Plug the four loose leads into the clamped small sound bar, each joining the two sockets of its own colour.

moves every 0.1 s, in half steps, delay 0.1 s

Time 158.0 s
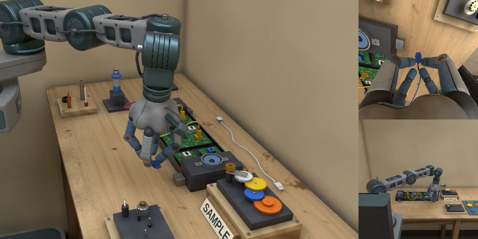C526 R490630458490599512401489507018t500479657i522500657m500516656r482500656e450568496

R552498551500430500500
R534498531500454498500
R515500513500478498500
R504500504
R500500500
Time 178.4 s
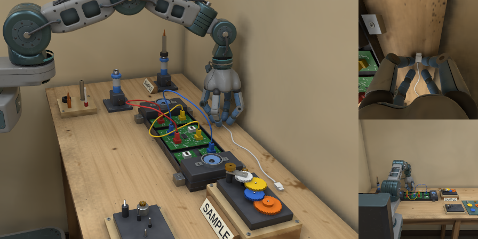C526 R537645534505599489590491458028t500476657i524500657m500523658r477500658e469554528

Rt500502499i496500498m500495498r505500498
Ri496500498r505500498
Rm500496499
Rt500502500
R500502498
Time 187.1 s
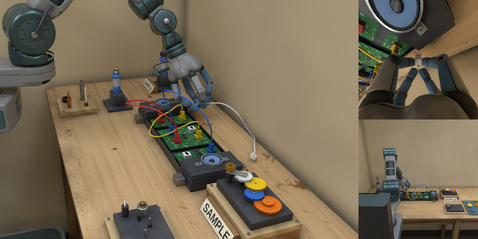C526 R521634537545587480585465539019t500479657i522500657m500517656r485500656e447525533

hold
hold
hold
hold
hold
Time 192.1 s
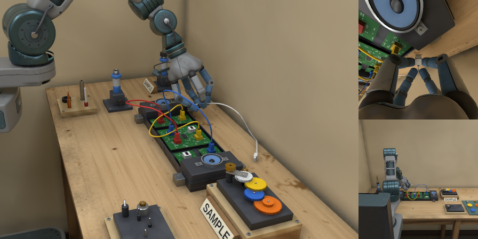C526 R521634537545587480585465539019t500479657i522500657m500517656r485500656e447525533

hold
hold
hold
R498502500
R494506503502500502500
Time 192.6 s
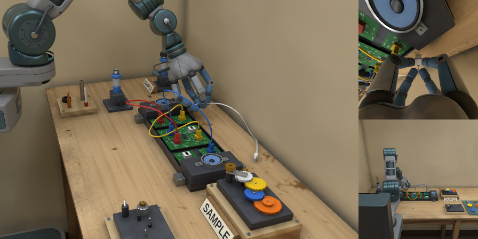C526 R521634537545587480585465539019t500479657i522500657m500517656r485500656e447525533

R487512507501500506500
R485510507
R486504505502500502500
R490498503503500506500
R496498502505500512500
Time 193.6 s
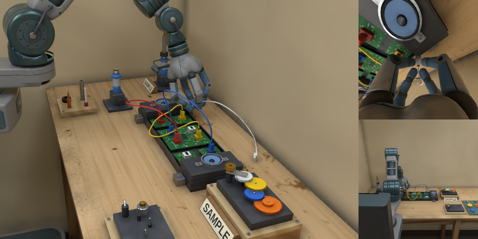C526 R518635538532594485589475537019t500479657i522500657m500517656r485500656e448525530

R500498500509500515500
R500498500507500515500
R502498500507500515500
R502498498507500515500
R500498498507500515500
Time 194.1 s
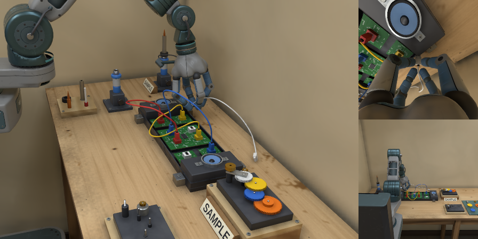C526 R518635539518598493592486537019t500479657i522500657m500517656r485500656e452527525

R500498500507500515500
R500498500507500515500
R500500500507500515500
R500500500507500515500
R500500500507500515500
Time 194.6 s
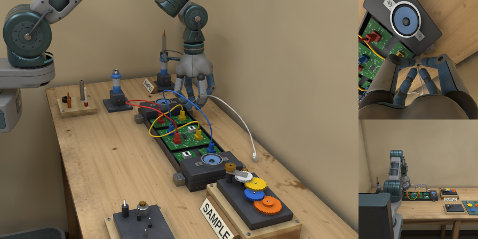C526 R517635539505600498593496536019t500479657i522500657m500517656r485500656e457531522

R500500500507500515500
R500500500507500515500
R500500500507500515500
R498500500507500517500
R498500500507500515500
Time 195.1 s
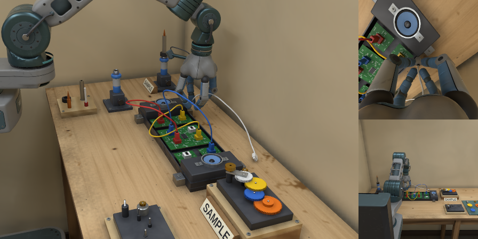C526 R517635539493600503593506536019t500479657i522500657m500517656r485500656e461535520

R504500498504500504500
R508496497499500494500
R506484499493500483500
R504474498490500477500
R500478498492500481500
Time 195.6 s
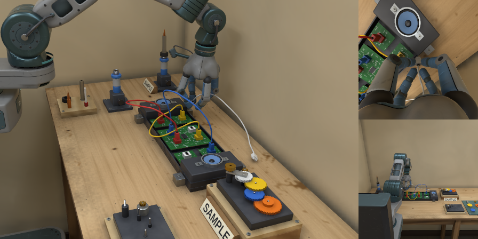C526 R518633538494600503593504536019t500479657i522500657m500517656r485500656e459533520

hold
hold
hold
hold
hold
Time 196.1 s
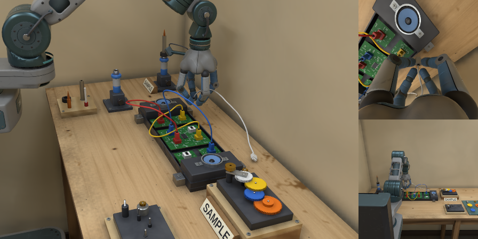C526 R518631538500600501593500536019t500479657i522500657m500517656r485500656e457531521

hold
hold
hold
hold
hold
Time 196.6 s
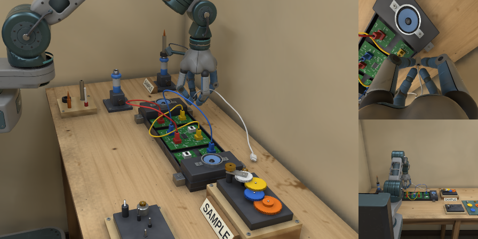C526 R518631538500600500593500536019t500479657i522500657m500517656r485500656e457531521

hold
hold
hold
hold
hold
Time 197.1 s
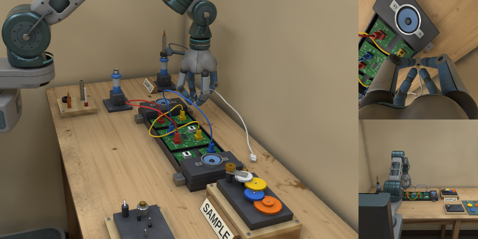C526 R518631538500600500593500536019t500479657i522500657m500517656r485500656e457531521

hold
hold
hold
hold
hold
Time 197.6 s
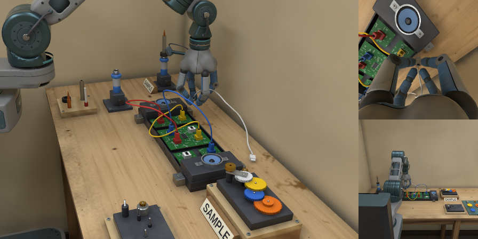C526 R518631538500600500593500536019t500479657i522500657m500517656r485500656e457531521

hold
hold
hold
hold
R499478492498492498500t500503499i494500498m500498499r502500499
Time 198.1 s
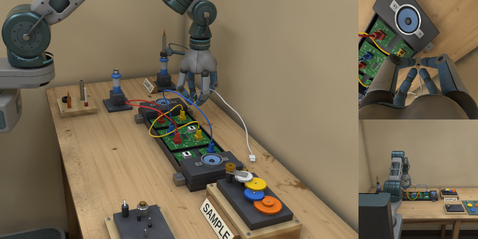C526 R518631538500600500593500536019t500479657i522500657m500517656r485500656e457531521

R500454480497482492500t500507497i488500495m500491496r509500496
R500440458497464484500t500512494i480500490m500484491r516500491
R497442438496446478500t500514493i479500489m500484491r516500491e448450445
R497462421498434474500
R495486417500430472500
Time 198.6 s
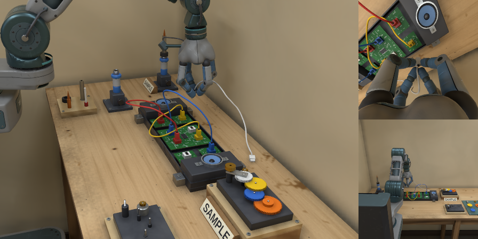C526 R518619528513599500577490563011t500481656i520500656m500510653r491500653e446520510

R495514421504434474500
R496536433506442476500
R498552458505464486500
R499554484503486494500
R500536500
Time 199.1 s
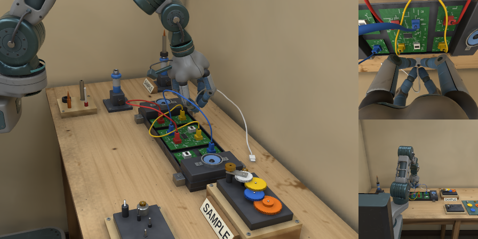C526 R518625512529595513539476589011t500481656i520500656m500510653r491500653e443518497

hold
hold
hold
hold
hold
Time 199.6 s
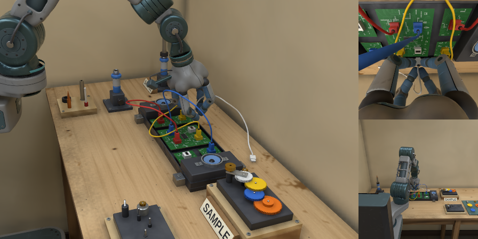C526 R518629512529595513538476590011t500481656i520500656m500510653r491500653e445520496

hold
hold
hold
hold
hold
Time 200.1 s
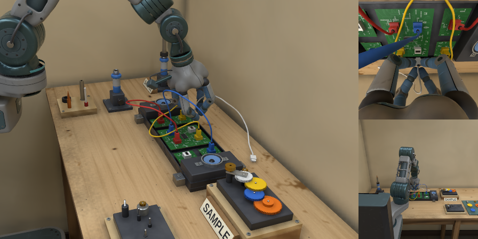C526 R518629512529595513538476589011t500481656i520500656m500510653r491500653e445520496

hold
hold
hold
hold
hold
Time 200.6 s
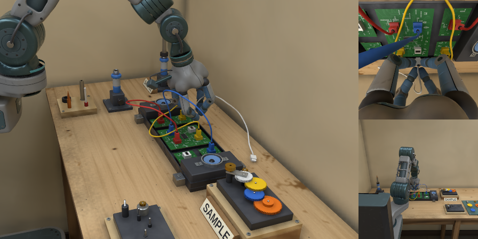C526 R518629512529595513538476589011t500481656i520500656m500510653r491500653e445520496

hold
hold
hold
hold
hold
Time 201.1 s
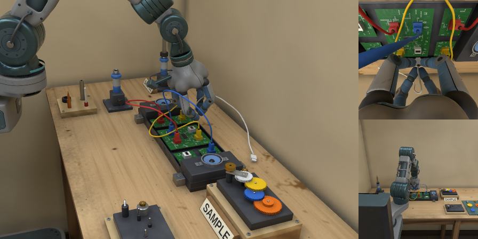C526 R518629512529595513538476589011t500481656i520500656m500510653r491500653e445520496

hold
hold
hold
hold
hold
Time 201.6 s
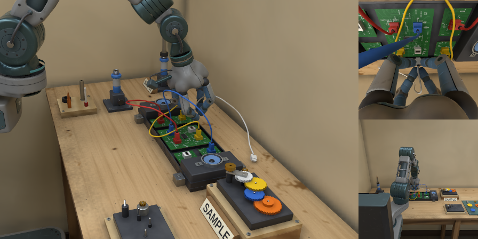C526 R518629512529595513538476589011t500481656i520500656m500510653r491500653e445520496

Rt500512494i479500488
hold
hold
hold
hold
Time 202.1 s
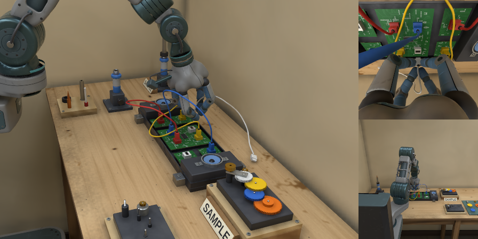C526 R518629512529595513538476589011t500481656i520500656m500510653r491500653e445520496

hold
hold
hold
hold
hold
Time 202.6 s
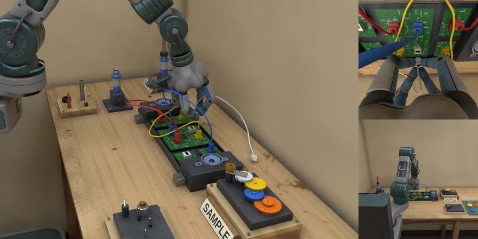C526 R518629512529595513538476589011t500481656i520500656m500510653r491500653e445520496

hold
hold
hold
hold
hold
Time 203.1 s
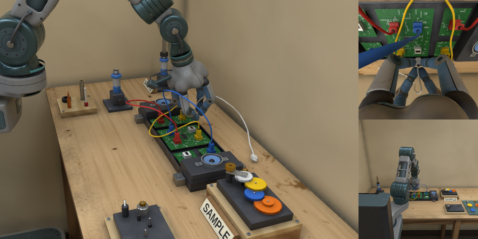C526 R518629512529595513538476589011t500481656i520500656m500510653r491500653e445520496

hold
hold
hold
hold
hold
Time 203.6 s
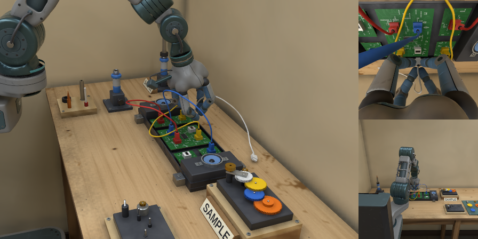C526 R518629512529595513538476589011t500481656i520500656m500510653r491500653e445520496

hold
hold
hold
hold
hold
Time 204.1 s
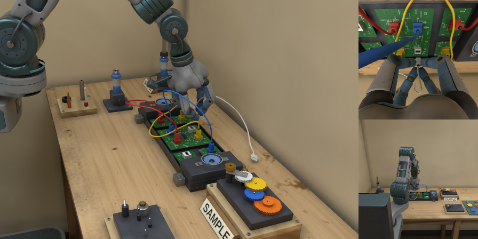C526 R518629512529595513538476589011t500481656i520500656m500510653r491500653e445520496

hold
hold
hold
hold
hold
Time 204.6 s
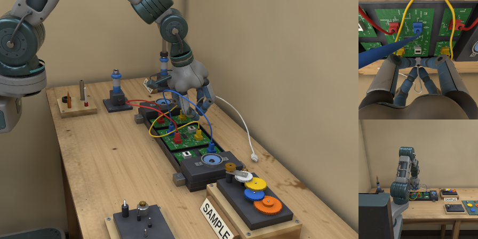C526 R518629512529595513538476589011t500481656i520500656m500510653r491500653e445520496

hold
hold
hold
hold
hold
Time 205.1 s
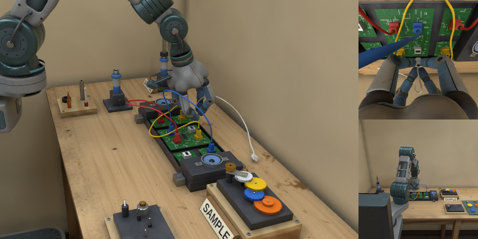C526 R518629512529595513538476589011t500481656i520500656m500510653r491500653e445520496

hold
hold
hold
hold
hold
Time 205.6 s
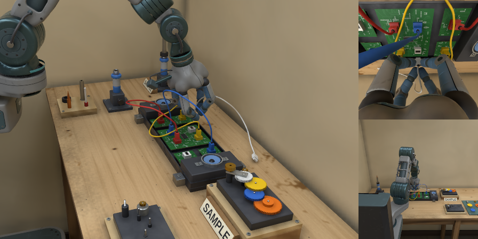C526 R518629512529595513538476589011t500481656i520500656m500510653r491500653e445520496

hold
hold
hold
Ri479499488
Ri479499488
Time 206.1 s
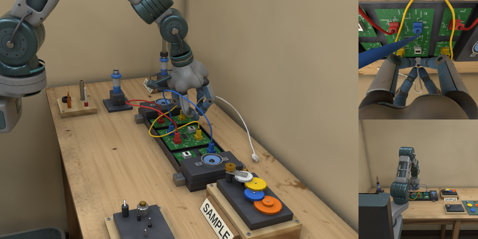C526 R518629512529595513538476589011t500481656i520500656m500510653r491500653e445520496

Ri479499488
Ri479499488
Ri479499488
Ri479499488
Ri479499488
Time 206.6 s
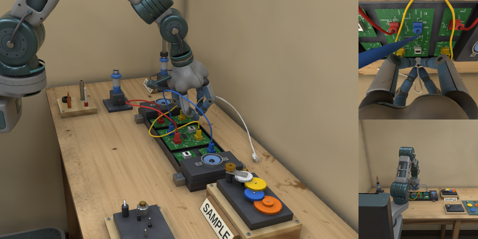C526 R518629512529595513538476589011t500481656i520500656m500510653r491500653e445520496

Ri479499488
Ri479499488
Ri479499488
Ri479499488
Ri479498488
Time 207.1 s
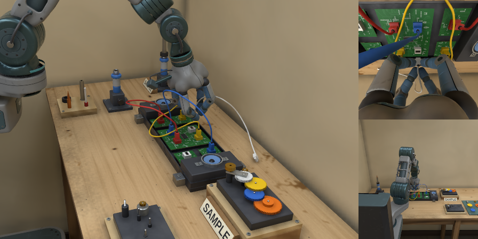C526 R518629512529595513538476589011t500481656i520500656m500510653r491500653e445520496

Ri479498488
Ri479498488
Ri479498488
Ri479498488
Ri479498488
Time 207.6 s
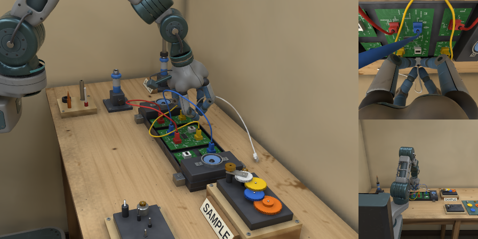C526 R518629512529595513538476589011t500481656i520500656m500510653r491500653e445520496

Ri479498488
Ri479498488
Ri479498488
Ri479498488
Ri479498488
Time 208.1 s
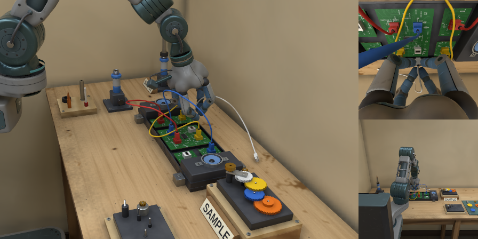C526 R518629512529595513538476589011t500481656i520500656m500510653r491500653e445520496

Ri479498488
Ri479498488
Ri479498488
Ri479498488
Ri479498488
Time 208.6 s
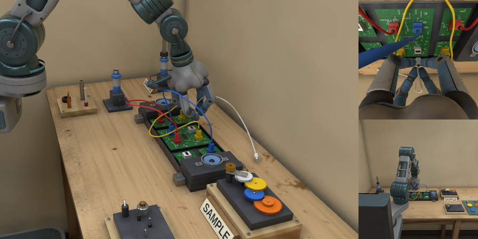C526 R518629512529595513538476589011t500481656i520500656m500510653r491500653e445520496

Ri479498488
Ri479498488
Ri479498488
Ri479498488
Ri479498488
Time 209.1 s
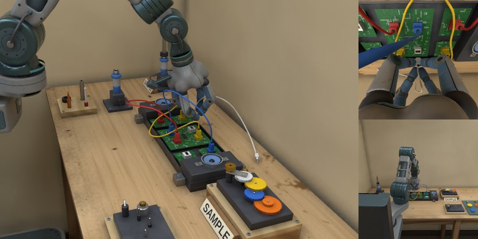C526 R518629512529595513538476589011t500481656i520500656m500510653r491500653e445520496

Ri479498488
Ri479498488
Ri479498488
Ri479498488
Ri479498488
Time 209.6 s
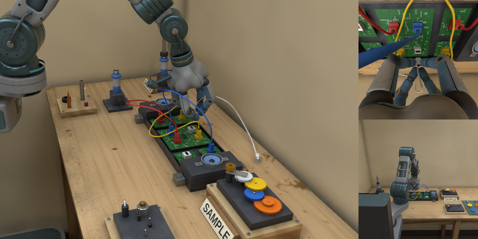C526 R518629512529595513538476589011t500481656i520500656m500510653r491500653e445520496

Ri479498488
Ri479498488
Ri479498488
R498504500i479498488
R492514495498500498500i479498488
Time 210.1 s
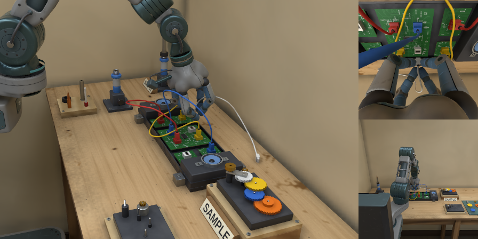C526 R518629512529595513538476589011t500481656i520500656m500510653r491500653e445520496

R486522495498500496500i479498488
R490520495i479498488
R496514498500500498500i479498488
R502510500i479498488
R500510500i479498488
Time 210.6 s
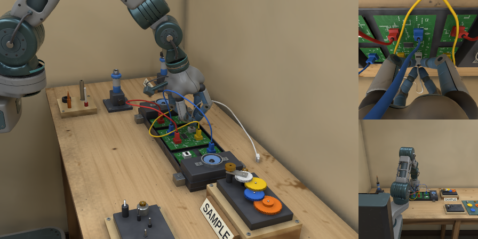C526 R516633511531594513537476590011t500481656i520500656m500510653r491500653e446520496

R500508500i479498488
R500510500t500512495i479498489
R500512500i479498489
R500514500i479497489
R500518500i479497489
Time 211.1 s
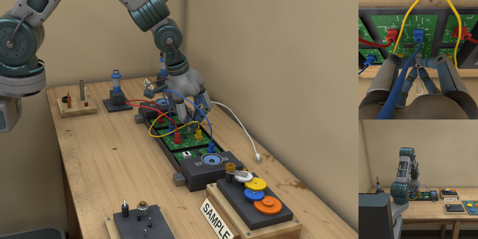C526 R516635512531594513537476590011t500481656i519500656m500510653r491500653e447521496

R500520500i479497489
R498524498i479497489
R500524498
hold
hold
